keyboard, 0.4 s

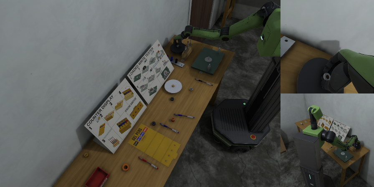R 202 1249 1430, 4 100 -5, -65 7 76, 15, tips 16 33 124, 24 63 125, 5 63 125, -10 42 57. Base. Camera 1294, -9 80 59, 99 11 0

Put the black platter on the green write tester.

> r18 s1 x14 ring 0 1 -1
